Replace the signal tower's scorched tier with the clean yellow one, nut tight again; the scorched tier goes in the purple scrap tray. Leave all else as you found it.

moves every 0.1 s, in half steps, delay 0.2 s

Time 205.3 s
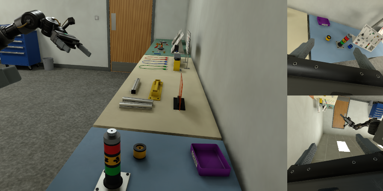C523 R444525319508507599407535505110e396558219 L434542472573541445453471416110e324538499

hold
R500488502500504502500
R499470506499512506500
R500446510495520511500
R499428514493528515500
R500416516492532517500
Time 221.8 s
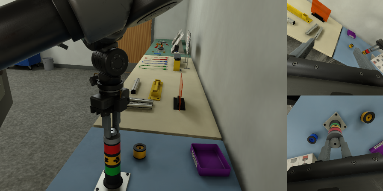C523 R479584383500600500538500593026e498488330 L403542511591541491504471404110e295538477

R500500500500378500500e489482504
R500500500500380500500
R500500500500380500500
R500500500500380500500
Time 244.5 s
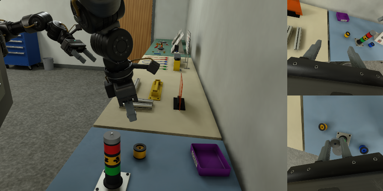C523 R496567382525593527521522405027e488467313 L445556485573557463462489408074e332528509

R551478493527524481500 L572534410509532504500
R551478493527524481500 L561534401508532502500
R548478495527522481500 L547536392506532499500
R546478494526522483500 L538534388504532499500
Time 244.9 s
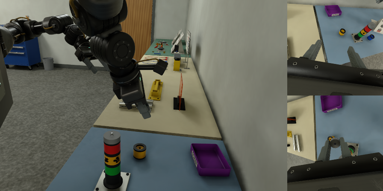C523 R506563381541583538509538408027e489467307 L460563468561563452443494418074e357526517

R540482495522518486500 L529532383502530498500e602498505
R530486495515514489500 L523532380500530498500
R515494497508508494500 L521530382499528496500
L519532379499530496500
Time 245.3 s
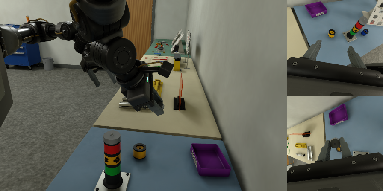C523 R514559380553572544503551414027e490468304 L466569445551563442427496432074e377526518

R500500500 L520532384499528496500
L520534384501528496500
L519534381500530498500e619522462
L519532381500530498500e622520450
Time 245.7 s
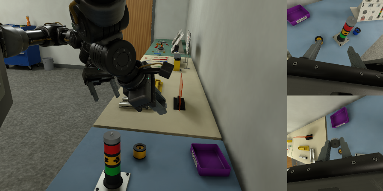C523 R515559380555571544502552414027e490468305 L470576422540562433415498448074e400530514

L520534386500528498500e615526444
L521536390499524496500e606528440
L520544402498516498500e589538440
L519546414500508498500e574538443
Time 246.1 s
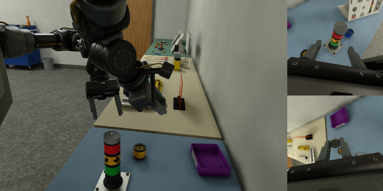C523 R515559380555571544502552414027e490468305 L474583399527562426406499465074e423535504

L520550429e559546448
L520548439e548542453
L517540451500500500500e535534463
L513530462e528524467
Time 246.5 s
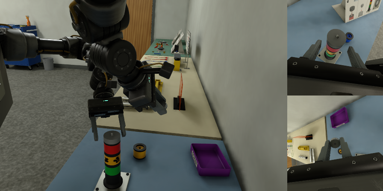C523 R515559380555571544502552414027e490468305 L478592384525562425405500468074e435543493

L507518479e514514483
hold
hold
L498498502500500500460
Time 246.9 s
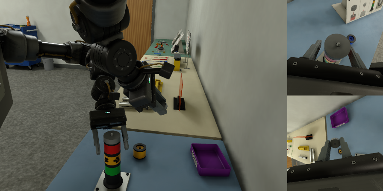C523 R515559380555571544502552414027e490468305 L480597379525562425405500469074e439546488

L500498500500500500460
L500500500500500500460
L500500500500500500460
L500500500500500500460
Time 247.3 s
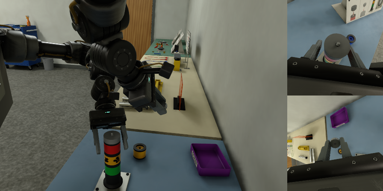C523 R515559380555571544502552414027e490468305 L480596379525562425405500469057e439546488

L498500500500500500490
L498500500500500500490
L498500500500500500490
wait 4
L498474500
L498446500
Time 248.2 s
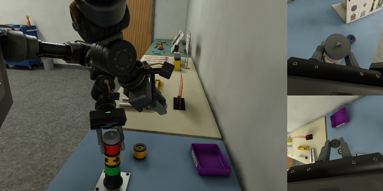C523 R515559380555571544502552414027e490468305 L480597379525562425405500469049e439546488

L498420500
L496410501
R498498500 L488412509
L475422521
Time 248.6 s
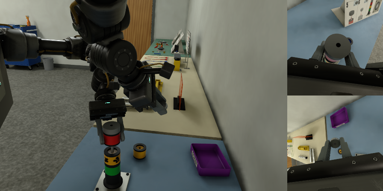C523 R515559380555571544502552414027e490468305 L480584379525562425405500469049e440537489

L447460545e452464547
Re498496502 L428502564e426498563
L425548569e416534565
L435572559
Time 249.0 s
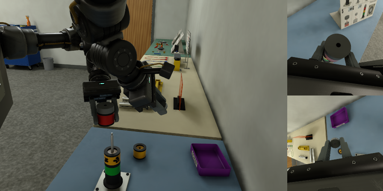C523 R515559380555571544502552414027e490468305 L471575387525562426405500468049e432530497

L446596547
L454606539
L459608534
L459610534
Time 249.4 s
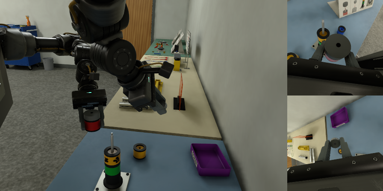C523 R515559380555571544502552414027e490468305 L460592397525562425405500469049e418543505

L464610533e436562512
L469606528e445554506
L482590516e466546498
L492570506e481540494
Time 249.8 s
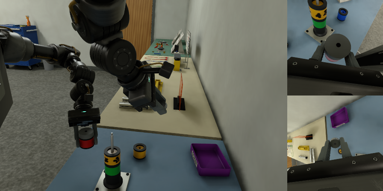C523 R515559380555571544502552414027e490467305 L453613403525562425405500469049e405556508

L500540500e495522495
hold
hold
hold
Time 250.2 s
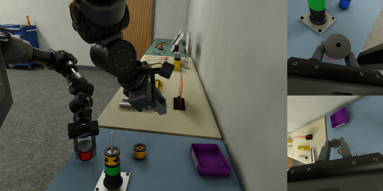C523 R515559380555571544502552414027e490468305 L452623404525562425405500469049e403561507

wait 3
L500498500
hold
hold
L500512500
L502524500
L500528500
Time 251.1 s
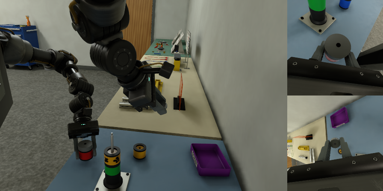C523 R515559380555571544502552414027e490468305 L452623404525562425405500469049e403561507

L500524502500500500525
hold
hold
L500500500
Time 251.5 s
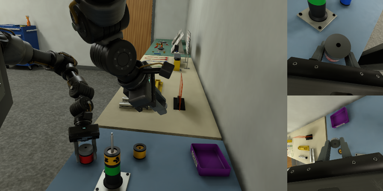C523 R515559380555571544502552414027e490468305 L453628404524562425405500469060e403564506

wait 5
L500502500
hold
hold
hold
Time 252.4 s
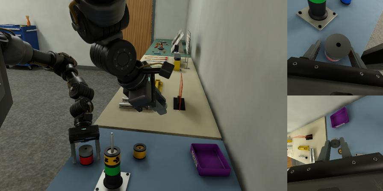C523 R515559380555571544502552414027e490468305 L453628404525562425405500469074e403564506

L494482519
L487466540
L480448561
L476438560
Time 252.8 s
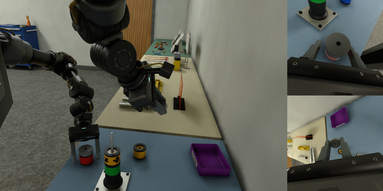C523 R515559380555571544502552414027e490468305 L452625408525562425405500469074e400561508

L483424529498500500500
L497414487
L526416450500500500500e557468494
L551424436e593470480
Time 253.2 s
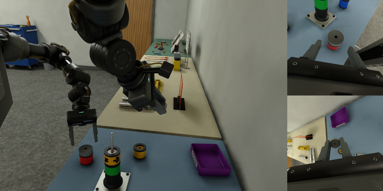C523 R515559380555571544502552414027e490468305 L448611414525561425405500468074e393552513

L576438435
L591450445
L596460446
L592470445
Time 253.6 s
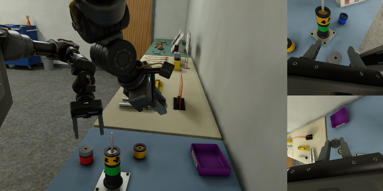C523 R515559380555571544502552414027e490467305 L461599402525562425405500468074e412547507

L572496436
L552522434
L534540434e557534447
L522546439e546536451
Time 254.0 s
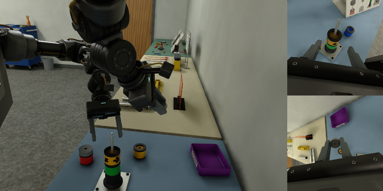C523 R515559380555571544502552414027e490467305 L476597390525562425405500469074e429547497

L515542452e534532460
L510530465
L506516481
L502506492
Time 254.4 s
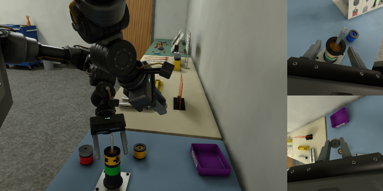C523 R515559380555571544502552414027e490468305 L480605380525561425405500469074e436553489

hold
L498500500500500500460
L498500500500500500460
L498500500500500500460
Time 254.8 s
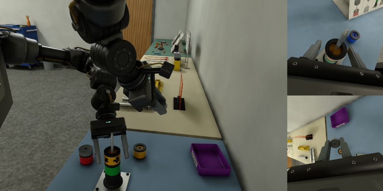C523 R515559380555571544502552414027e490468305 L480605379525561425405500468074e437554488

L500500500500500500460
L500500500500500500460
L500500500500500500490
L500500500500500500490
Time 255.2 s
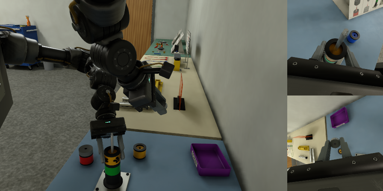C523 R515559380555571544502552414027e490468305 L480605379525561425405500468049e437554488

L500500500500500500490
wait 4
L500474500
L500446500
L500420500
L498414500
L498410500
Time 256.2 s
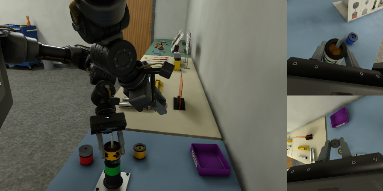C523 R515559380555571544502552414027e490468305 L480597380525561425405500468049e438549489

L500410500
L506408501500498500500e510424500
L517414506500494500500
L554438516500482500500
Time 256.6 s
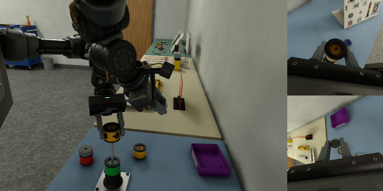C523 R515559380555571544502552414027e490468305 L480580380526561425405500468049e440536489

L590466529500470500500
L615490536500462500500
L622498540500458500500
L618504539500458500500e521496480
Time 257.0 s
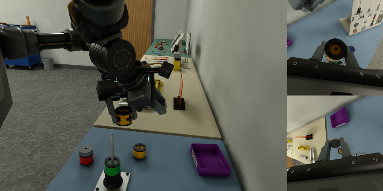C523 R515559380555571544502552414027e489468305 L495571384537562431412500452049e442529488

L616508541500456498500e522500476
L614516540500456498500e525504473
L612526540500456498500
L608538539500456498500
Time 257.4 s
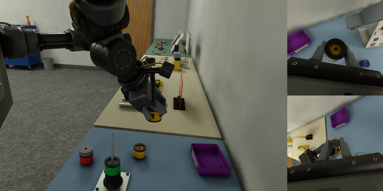C523 R515559380555571544502552414027e490467305 L518573392555561444429500430049e446529483

L602546538500456498500
L598556539500456500500
L596564538502456500500
L592570537502458498500
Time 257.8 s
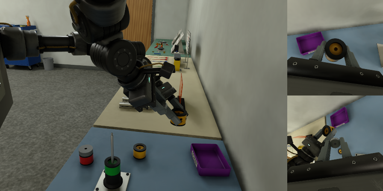C523 R515559380555571544502552414027e490467305 L538581399569561462452499412049e452534475

L592574535500458498500
L592574537500456498500
L588574536500458500500
L581578533502460500500
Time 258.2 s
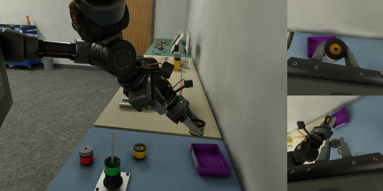C523 R515559380555571544502552414027e490467305 L557594406577561482478499403049e458542462

L568580528502466498500
L541578518502478498500
L517566508
L502538502
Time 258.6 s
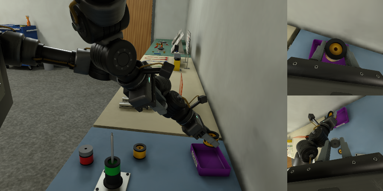C523 R515559380555571544502552414027e490467305 L570609412579562500500500400049e462551444

L498516502
hold
hold
hold
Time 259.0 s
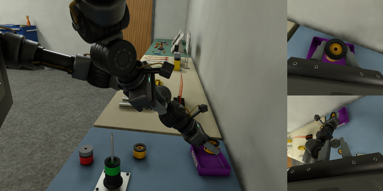C523 R515559380555571544502552414027e490468305 L570614412579561501500500400049e462554442

hold
L500518500
L502534500
L502548498
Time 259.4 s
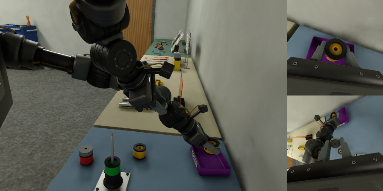C523 R515559380555571544502552414027e490468305 L571615412579561501500500400049e462554441

L504546499
L502540500
L500528500498498500513
hold
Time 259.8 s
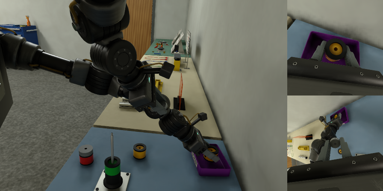C523 R515559380555571544502552414027e490468305 L571624412579562500500500400049e461559435

L498506500500500500500
hold
hold
hold
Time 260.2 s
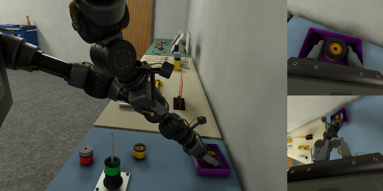C523 R515559380555571544502552414027e490468305 L571626412579562501501500400062e461561434

L482484500
L459468499
L438450500
L426446500498500500520
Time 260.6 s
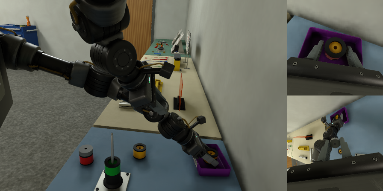C523 R515559380555571544502552414027e490468305 L568623412579561501501500400062e460559441

L417444504498502498500
L406452505500504498500
L399460510500508498500
L395466513500510498500
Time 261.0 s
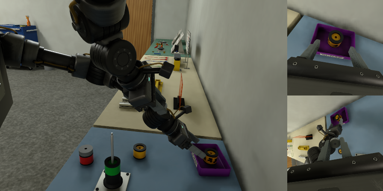C523 R515559380555571544502552414027e490468305 L552613412580561500500500400082e455555461

L390472516498510498500e452486585
L388476516498510498500
L386482515499510496500
L388488514499510496500
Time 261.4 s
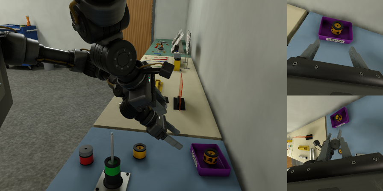C523 R515559380555571544502552414027e490468305 L531607415581559494493500400082e446553478

L384496515501508496500
L386502515500508498500
L386510515498510498500
L386516513499510496500
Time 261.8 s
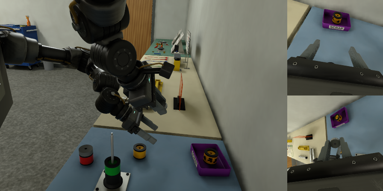C523 R515559380555571544502552414027e490468305 L509606418582557490488500401082e434554491

L393524511499510496500
L411530511499508496500
L455536506
L500538500500502498500
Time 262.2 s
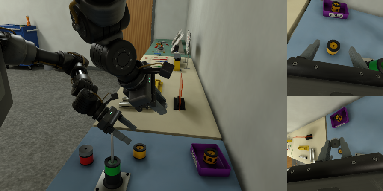C523 R515559380555571544502552414027e490468305 L489610420582555484481499402082e415566499

L519524496
L513514499
Le502498500
L498500500
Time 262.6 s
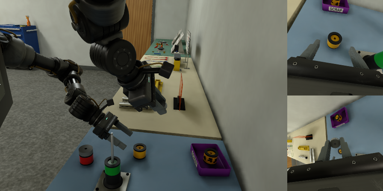C523 R515559380555571544502552414027e490468305 L490615420582555483480500402082e411572498

hold
hold
L519518496
L536538494
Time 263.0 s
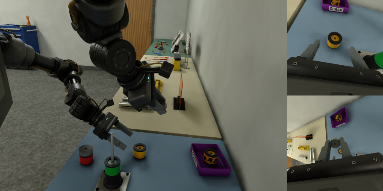C523 R515559380555571544502552414027e490468305 L489615420582554483480500402082e412571498

L556552490
L562552489
L556540488
L541528491
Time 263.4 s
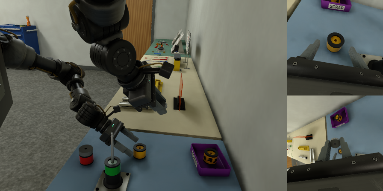C523 R515559380555571544502552414027e490468305 L499624418582554483480500402082e417575493

L522514495
hold
hold
L500498500500500500460
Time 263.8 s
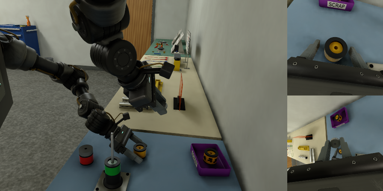C523 R515559380555571544502552414027e490468305 L504628417582554483480500402082e420576490

L500500500500500500460
L500500500500500500460
L500500500500500500460
L500498500500500500460
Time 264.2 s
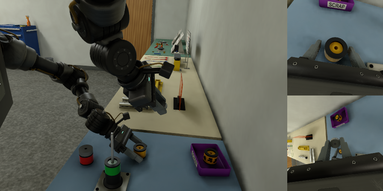C523 R515559380555571544502552414027e490468305 L504628417582554483480500402060e420576490

L500498500500500500460
L500500500500500500490
L500500500500500500490
L500500500500500500490
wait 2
